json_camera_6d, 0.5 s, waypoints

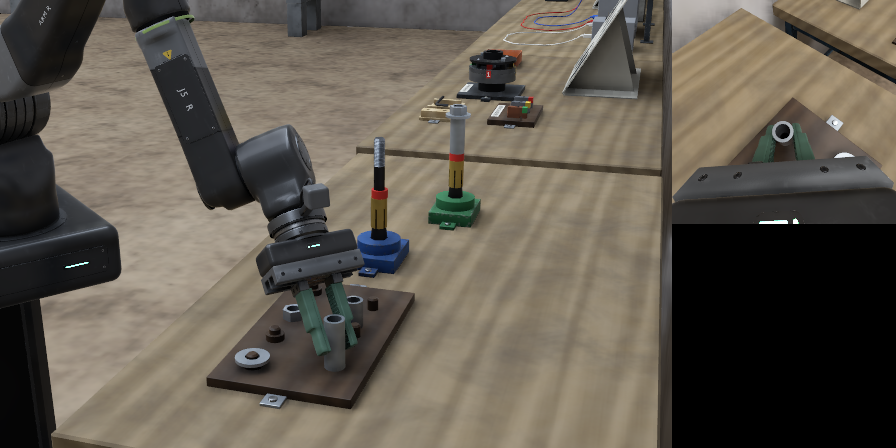R -1 131 1074, 30 92 -26, -88 17 -44, 23. Camera 538, -1 -94 -34
{"arm": {"position": [-0.001, 0.131, 1.074], "rotation": [0.356, -0.365, -0.860, -0.883, 0.168, -0.437], "gripper": 0.023}}

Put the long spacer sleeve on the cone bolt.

{"arm": {"position": [0.002, 0.087, 1.077], "rotation": [0.378, -0.368, -0.849, -0.868, 0.177, -0.464], "gripper": 0.000}}
